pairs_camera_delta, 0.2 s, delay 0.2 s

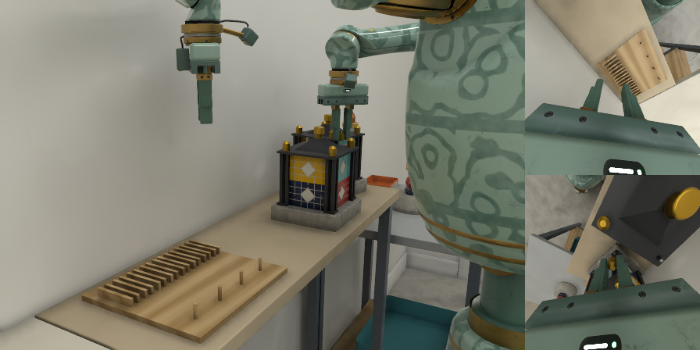R 190 -98 1185, 0 97 25, -97 6 -24, 16. L -100 -104 855, 1 97 24, 18 24 -95, 34. Base. Camera 379, 0 -97 -25

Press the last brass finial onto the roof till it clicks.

R: position x=-74 y=-30 z=-15 rotation rx=+0.2 ry=-0.1 rz=+0.2 grip=-15 | L: position x=+0 y=+0 z=+0 rotation rx=+0.0 ry=+0.0 rz=-0.1 | base forward=+0 left=+0 turn_left=+0.0
